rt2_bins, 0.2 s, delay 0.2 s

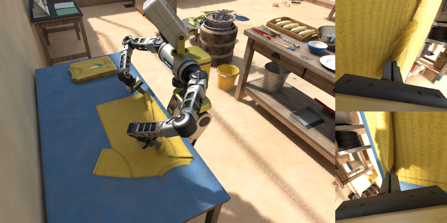R 191 -246 829, -58 -1 -81, 81 1 -58, 3. L 292 247 828, -59 -1 -81, -81 -1 59, 3. Base. Camera 605 1036 1795, -32 -69 -65, -90 43 0

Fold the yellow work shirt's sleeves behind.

0 126 128 129 129 129 128 213 126 128 129 128 128 128 225 128 128 128
